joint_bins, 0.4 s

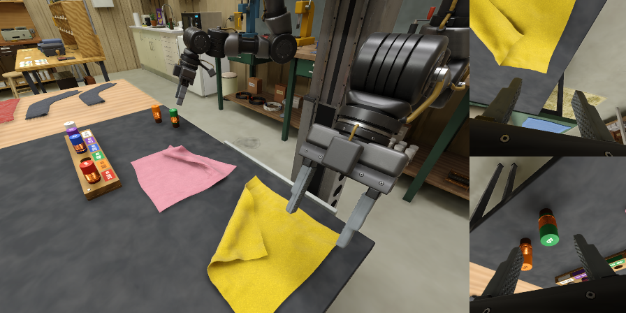R joints -19 -9 29 124 -24 -77 16, 335 -370 913, 40 -15 -91, 36 93 0, 66. L joints -11 0 5 120 2 -80 0, 432 299 946, 49 5 -87, -11 99 0, 66. Torso joints 945. Base. Camera 635 387 1189, -48 -66 -57, -80 60 -2

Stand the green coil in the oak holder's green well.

123 149 105 114 147 139 139 114 128 130 126 128 129 128 130 152 128 128 128 128
